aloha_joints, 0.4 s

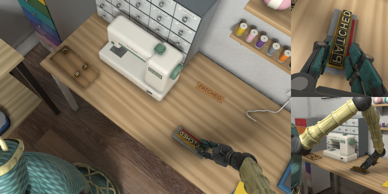R joints 159 51 -26 113 10 -44 52, 542 -485 61, 14 67 -73, 98 -21 0, 34. Torso joints 541. Camera 176 -281 1286, 36 11 -93, 44 -90 6
[2.771, 0.882, -0.446, 1.975, 0.166, -0.771, 0.900, 0.31, 0.541]

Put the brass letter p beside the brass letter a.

[2.842, 0.804, -0.482, 1.993, 0.208, -0.833, 0.910, 0.31, 0.541]
